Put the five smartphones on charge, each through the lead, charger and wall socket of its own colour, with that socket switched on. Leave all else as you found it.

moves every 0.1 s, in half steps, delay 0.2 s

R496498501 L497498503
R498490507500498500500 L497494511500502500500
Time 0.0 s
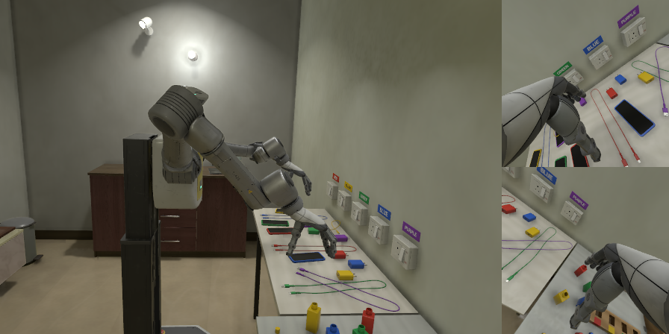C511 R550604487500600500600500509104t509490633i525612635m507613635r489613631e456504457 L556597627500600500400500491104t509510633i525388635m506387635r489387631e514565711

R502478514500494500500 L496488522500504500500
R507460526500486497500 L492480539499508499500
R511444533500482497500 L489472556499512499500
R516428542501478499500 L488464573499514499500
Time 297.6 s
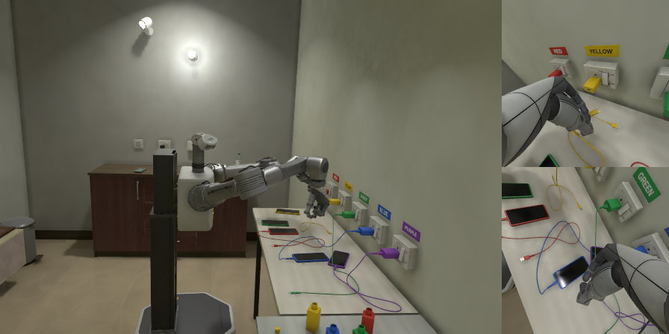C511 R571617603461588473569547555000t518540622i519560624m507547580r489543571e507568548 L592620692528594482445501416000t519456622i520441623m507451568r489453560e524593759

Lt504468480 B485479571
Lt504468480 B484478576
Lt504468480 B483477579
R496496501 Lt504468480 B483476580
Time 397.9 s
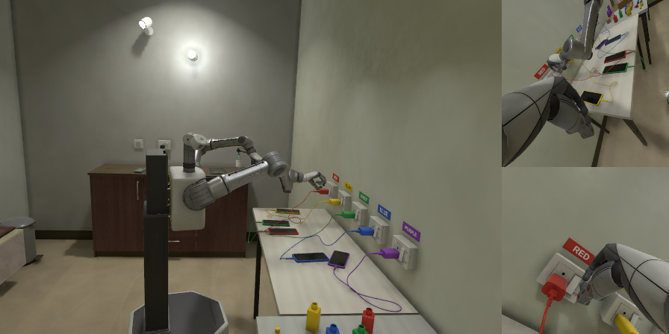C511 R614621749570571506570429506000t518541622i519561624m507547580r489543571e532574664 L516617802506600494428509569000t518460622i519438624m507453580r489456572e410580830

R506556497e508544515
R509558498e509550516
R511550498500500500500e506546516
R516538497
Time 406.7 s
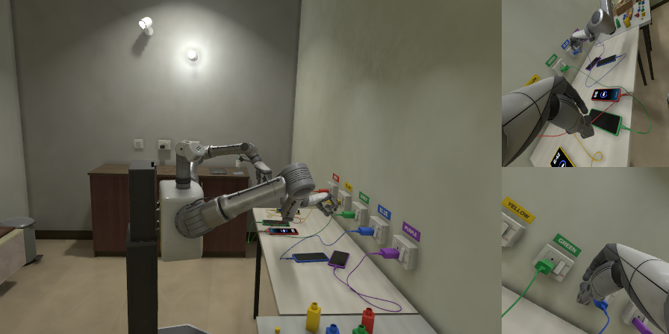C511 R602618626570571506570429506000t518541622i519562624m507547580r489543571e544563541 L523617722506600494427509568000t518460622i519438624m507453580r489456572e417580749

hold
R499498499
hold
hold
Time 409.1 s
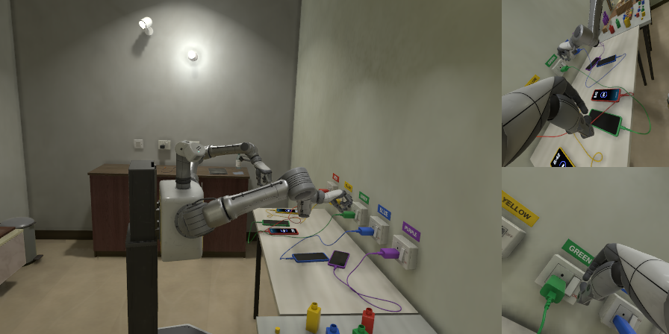C511 R623618641570571506570429506000t518541622i519562624m507547580r489543571e547569555 L523617721506600494427509568000t518460622i519438624m507453580r489456572e417580749

R501538499e508526515
R504550499e509532516
R504560499e510538518
R509562498
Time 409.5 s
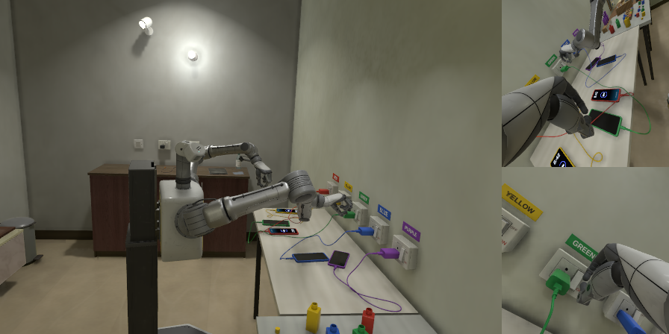C511 R624626642570571506570429506000t518541622i519562624m507547580r489543571e548574557 L523617721506600494427509568000t518460622i519438624m507453580r489456572e417580749

R514550498
R516538499
R517520498
R517504498
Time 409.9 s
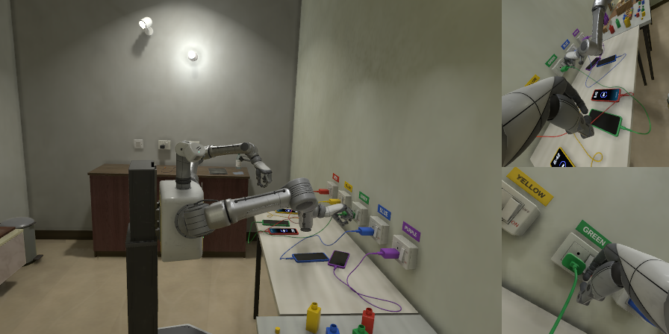C511 R627637642570571506571429506000t518541622i519562624m507547580r489543571e551582559 L523617721506600494427509568000t518460622i519438624m507453580r489456572e417580749

R516498499
R513498499
R513498499e499504511
R513500499
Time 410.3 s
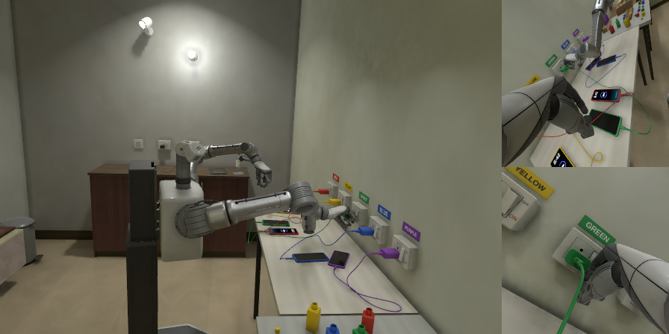C511 R630638642571571506570429506000t518541622i519559623m507547580r489543571e551584560 L523616721506600494427509568000t518460622i519438624m507453580r489456572e417580749

R507498499
R504500496500502500500i499504502
Ri499505502
R503500497
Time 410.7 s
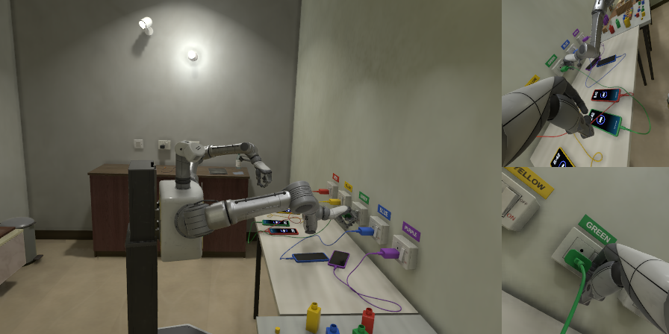C511 R631638642571570506570429506000t518541622i520558622m507547580r489543571e551584561 L523617721506600494427509568000t518460622i519438624m507453580r489456572e417580749

R500500497i499506502
R490498495i499507503
R476492495i499507503
R468468494
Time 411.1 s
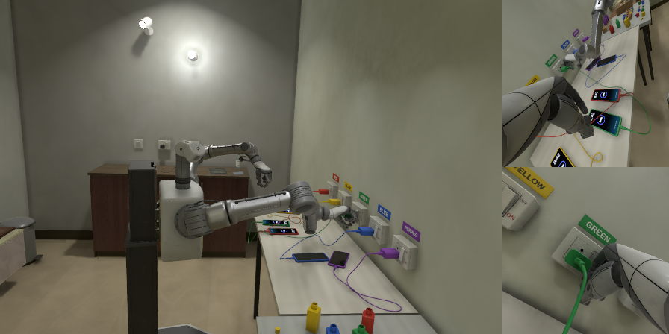C511 R630638642571570506570429505000t518541622i519561624m507547580r489543571e551584561 L523617721506600494427509568000t518460622i519438624m507453580r489456572e417580749

R466442495i500498499e489456488
R474420486e485444484
R483416472e486446470
R494436446i500498499e489456446
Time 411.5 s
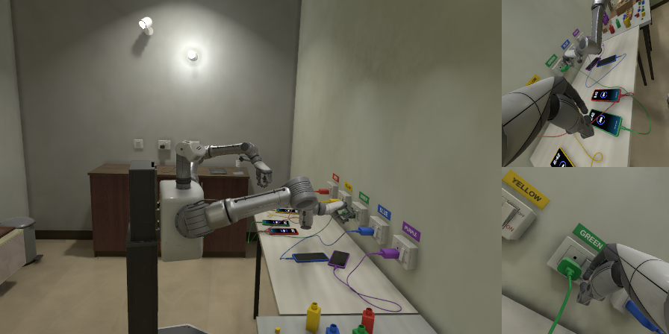C511 R624628641571570506570429505000t518541622i519563625m507547580r489543571e549575557 L523617721506600494427509568000t518460622i519438624m507453580r489456572e417580749

R501460418e492470429
R505482404e493484418
R506494400e493492415
R506500400e490498415
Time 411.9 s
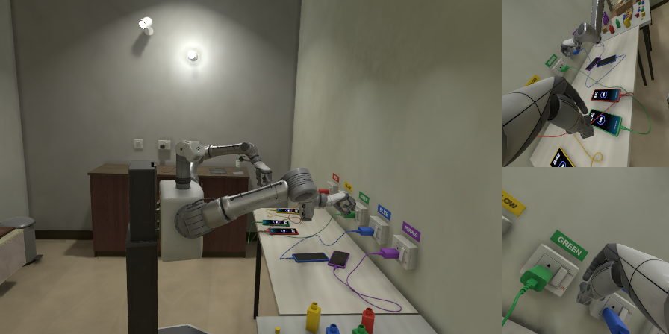C511 R624618626571570506570429505000t518541622i519562624m507547580r489543571e547568542 L523617721506600494427509568000t518460622i519438624m507453580r489456572e417580749

R505500398e486500416
R505500398e482500417
R508502401e481504420
R509518406e484516428
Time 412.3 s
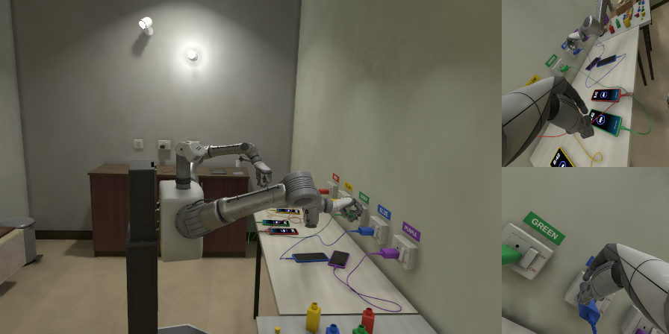C511 R626618605571570506570429505000t518541622i519562624m507547580r489543571e544567523 L523617721506600494427509568000t518460622i519438624m507453580r489456572e417580749

R507538418e489526440
R508560447e504538472
R510574475e517544498
R513570494e522544512
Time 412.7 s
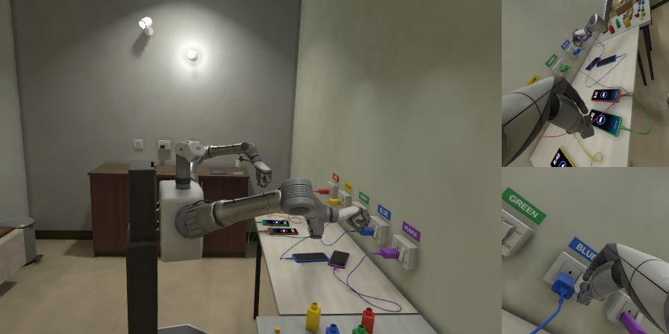C511 R628626589571570506570429505000t518541622i519562624m507547580r489543571e541571511 L523616721506600494427509568000t518460622i519438624m507453580r489456572e417580749

R516556499e519536515
R518530500
R520510501
R518500500
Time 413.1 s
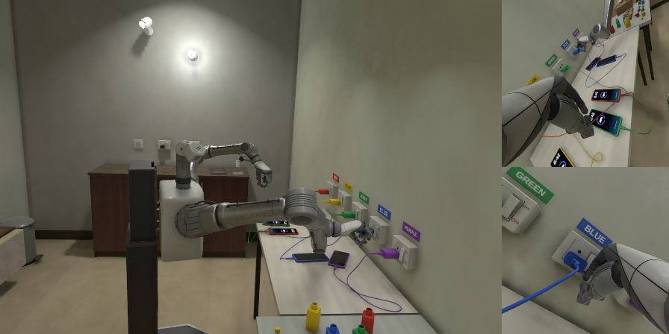C511 R631638588571571505570429505000t518541622i519562624m507547580r489543571e545579513 L523617721506600494427509568000t518460622i519438624m507453580r489456572e417580749

R516498499
R513498499
R513498499
hold
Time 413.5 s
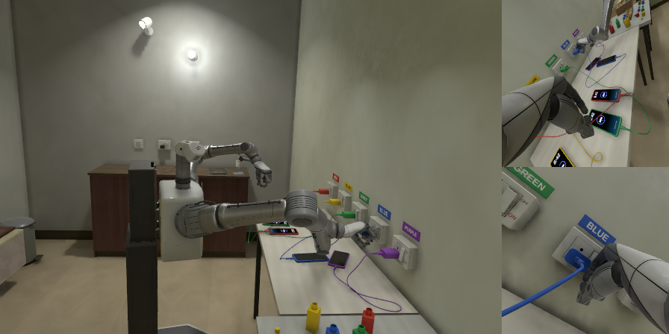C511 R635638588571570505570429505000t518541622i519560623m507547580r489543571e546580514 L523616721506600494427509568000t518460622i519438624m507453580r489456572e417580749

Ri499504502
Ri499505502
hold
R500500500i499506503
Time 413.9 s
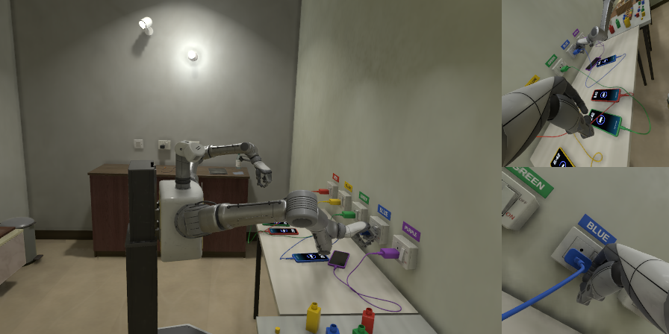C511 R635638588571570506570429505000t518541622i520557622m507547580r489543571e546580514 L523616721506600494427509568000t518460622i519438624m507453580r489456572e417580749

R487498498i499507503
R476492497i499507503e494488497
R469470496i499503501e488474489
R465442494i500498499e481462482
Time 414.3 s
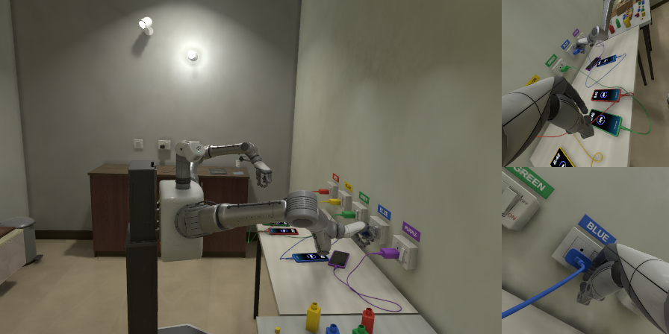C511 R633638588571570506570429505000t518541622i519564625m507547580r489543571e545579514 L523617721506600494427509568000t518460622i519438624m507453580r489456572e417580749

R472422487e474456475
R484416474i500497499e468456467
R494434446e463470450
R500460419e461498430
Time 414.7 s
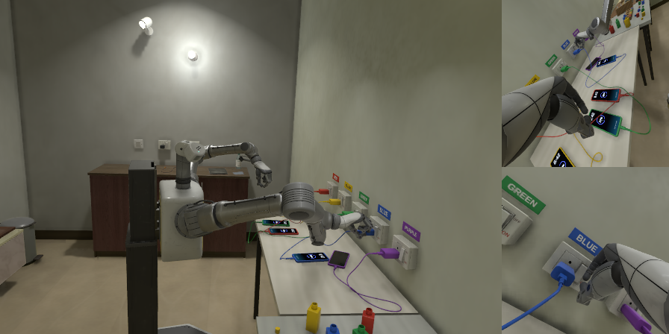C511 R628624586571570505570429505000t518541622i519562624m507547580r489543571e540570508 L523617721506600494427509568000t518460622i519438624m507453580r489456572e417580749

R504482402e462524419
R506494400e460526423
R506500400e458514436
R506500400
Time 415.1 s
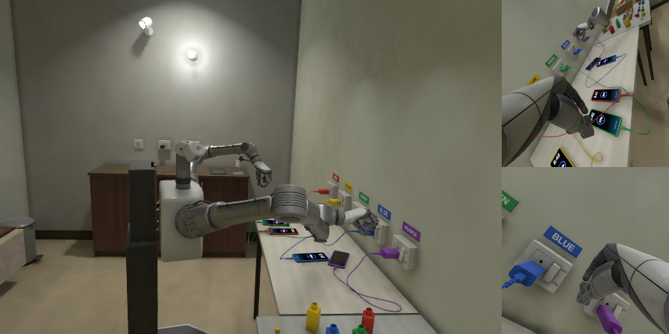C511 R629618567571571505570429505000t518541622i519561624m507547580r489543571e531572492 L523616721506600494427509568000t518460622i519438624m507453580r489456572e417580749

R506498400
R505502401
R506518408e465518459
R507538418e476520470
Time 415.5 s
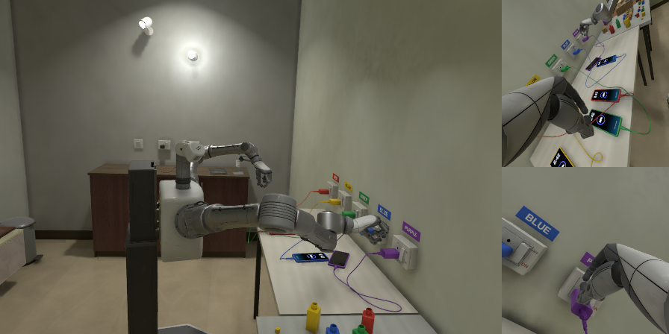C511 R631619546571571505570429505000t518541622i519561624m507547580r489543571e521575479 L523616721506600494427509568000t518460622i519438624m507453580r489456572e417580749

R507562448e498526489
R508574476e517530504
R513568494e528528513
R516554499e529522517
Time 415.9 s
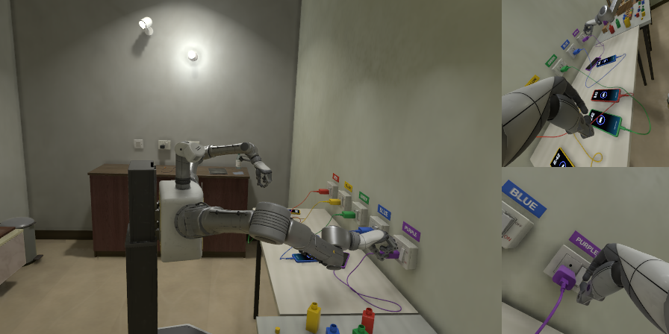C511 R633631534571571506570429505000t518541622i519561624m507547580r489543571e519580475 L523616721506600494427509568000t518460622i519438624m507453580r489456572e417580749

R518530502e526518517
R520510504e520510517
R518500502
R514496501
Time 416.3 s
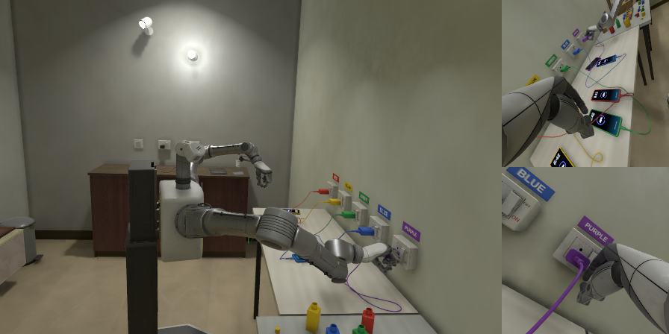C511 R637639534571571506570429505000t518541622i519561624m507547580r489543571e523584478 L523616721506600494427509568000t518460622i519438624m507453580r489456572e417580749

R511496501
R510498502i500501500
R506498500
hold
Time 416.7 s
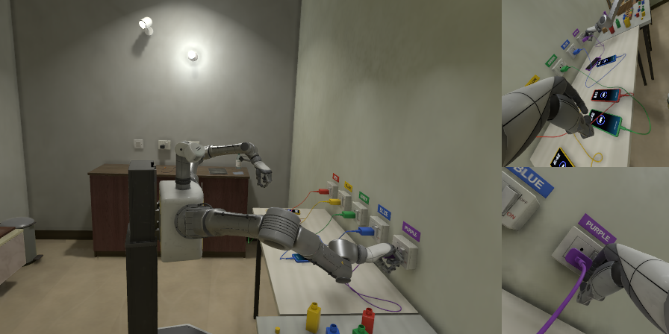C511 R640638535571570505570429505000t518541622i519559623m507547580r489543571e525584479 L523616721506600494427509568000t518460622i519438624m507453580r489456572e417580749

Ri499504501
Ri499505502
R497500500t500498500i499507502 Lt500502500i500499500
R477500499t499495500i498512502 Lt499505500i499495500
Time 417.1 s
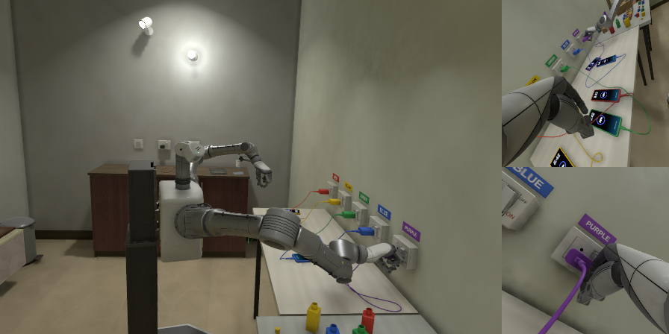C511 R640638535571570505570429505000t518541622i520558622m507547580r489543571e525585479 L523616721506600494427509568000t518460622i519438624m507453580r489456572e417580749

R458496498t499492500i498516502 Lt499508500i499492500
R463486495t498490500i498512500 Lt499510500i499490500
R480476496t498489500i499508499 Lt498511500i498490500
R492462500t498489500i499506499 Lt498511500i498490500
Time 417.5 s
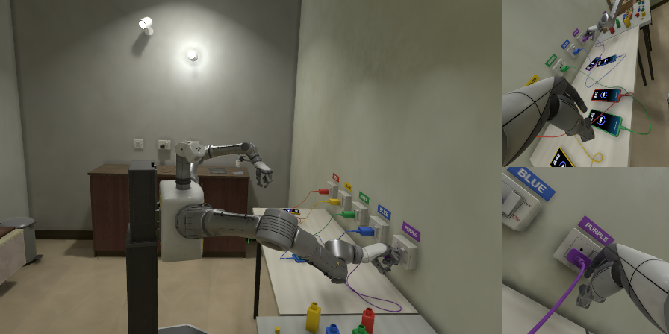C511 R634638534571570505570429505011t517533622i517574624m507547580r489543571e522584476 L523616721506600494427509568009t517467622i518430624m507453580r489456572e417580749

R493450501t498489500i499507500e486474496 Lt498511500i499490500
R489434499t498492501i499506501 Lt498508501i499493500
R483422499
R463424495
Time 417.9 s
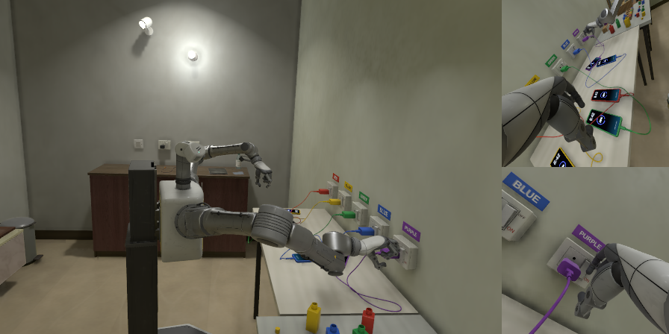C511 R632628534571571505570429505029t515519622i516582624m507547580r489543571e518579475 L523617721506600494427509568029t515481623i516418624m507453580r489456572e417580749

R444436494
R430450494
R428460495
R439472496
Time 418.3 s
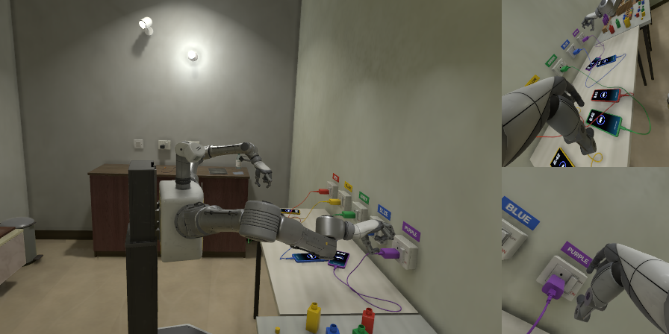C511 R622614533571570505570429505031t514518623i516583624m507547580r489543571e507576468 L523616721506600494427509568031t514482623i516417624m507453580r489456572e417580749

R456480496
R477490499
hold
hold
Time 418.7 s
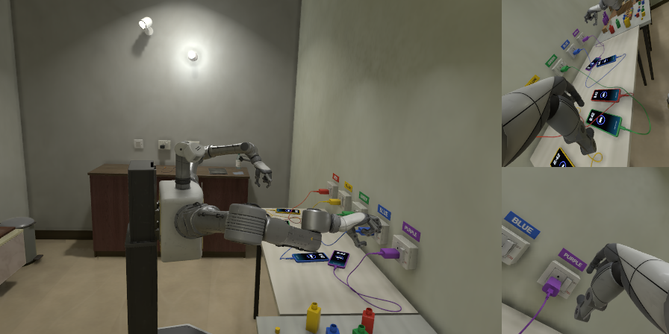C511 R612610533571570505570429505031t514518623i516583624m507547580r489543571e500577464 L523616721506600494427509568031t514482623i516417624m507453580r489456572e417580749

hold
hold
R497496500
hold
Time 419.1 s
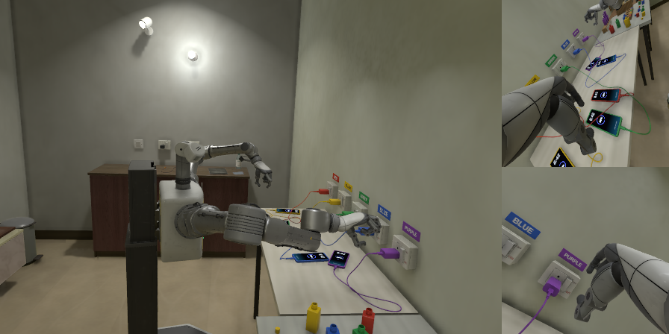C511 R613610533571571505570429505031t514518623i516583624m507547580r489543571e500577464 L523617721506600494427509568031t514482623i516417624m507453580r489456572e417580749

hold
hold
hold
hold
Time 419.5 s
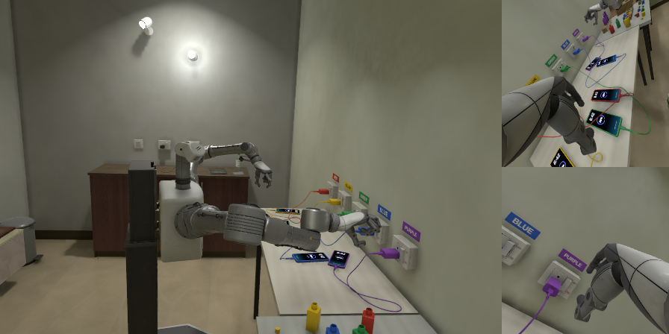C511 R612610533571571505570429505031t514518623i516583624m507547580r489543571e500576464 L523616721506600494427509568031t514482623i516417624m507453580r489456572e417580749

hold
hold
hold
hold
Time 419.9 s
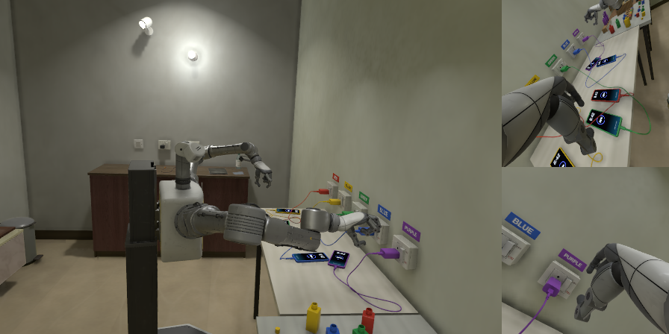C511 R612610533571571505570429505031t514518623i516583624m507547580r489543571e500576464 L523616721506600494427509568031t514482623i516417624m507453580r489456572e417580749

hold
hold
hold
hold
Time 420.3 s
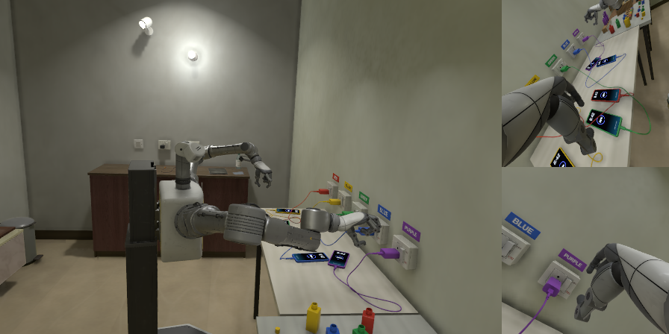C511 R612610533571571505570429505031t514518623i516583624m507547580r489543571e500576464 L523616721506600494427509568031t514482623i516417624m507453580r489456572e417580749

hold
hold
hold
hold
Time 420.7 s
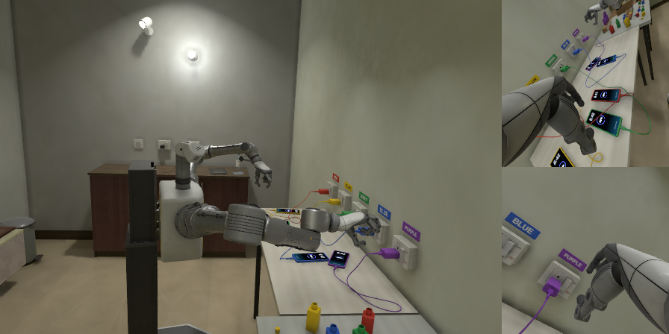C511 R612610533571571505570429505031t514518623i516583624m507547580r489543571e500576464 L523616721506600494427509568031t514482623i516417624m507453580r489456572e417580749

done
